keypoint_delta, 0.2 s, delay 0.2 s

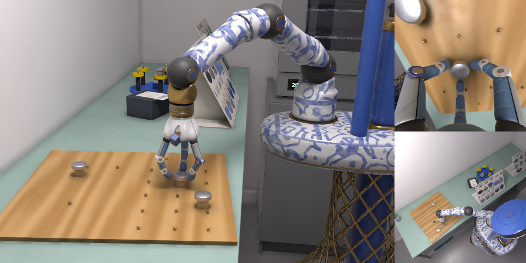R -30 480 1120, 0 100 -1, -79 0 61, 47, tips 0 -31 147, 27 15 147, -27 16 147. Base. Camera 530, 1 32 95, 100 -2 0

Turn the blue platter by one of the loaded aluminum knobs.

R500507500496501502503500496t500502500i498499500m503498500 B500500500
